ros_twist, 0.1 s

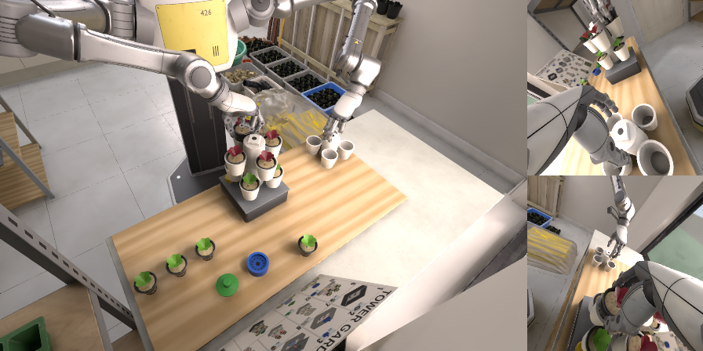R 495 32 256, 0 0 -100, 13 99 0, 39, tips 14 21 134, 26 76 135, 7 76 135, -11 46 60. L 469 392 128, 0 0 -100, -53 84 0, 75, tips 11 -5 134, 26 -96 135, 7 -97 136, -11 -43 71. Camera 1094 -166 795, -59 27 -76, 38 92 3

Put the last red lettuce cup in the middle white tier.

right_twist: {linear: {x: 0.000, y: 0.000, z: 0.000}, angular: {x: 0.00, y: 0.00, z: 0.00}}
right_gripper: {position: 0.024}
right_thumb: {thumb_x: 0.001, thumb_y: -0.012, thumb_z: 0.003}
right_index: {index_x: 0.000, index_y: 0.000, index_z: 0.000}
right_middle: {middle_x: 0.000, middle_y: 0.000, middle_z: 0.000}
right_ring: {ring_x: 0.000, ring_y: 0.000, ring_z: 0.000}
left_twist: {linear: {x: -0.001, y: 0.002, z: -0.010}, angular: {x: 0.00, y: 0.00, z: 0.00}}
left_gripper: {position: 0.075}
left_thumb: {thumb_x: 0.000, thumb_y: 0.000, thumb_z: 0.000}
left_index: {index_x: -0.005, index_y: 0.011, index_z: 0.000}
left_middle: {middle_x: 0.000, middle_y: 0.013, middle_z: 0.000}
left_ring: {ring_x: 0.000, ring_y: 0.000, ring_z: 0.000}
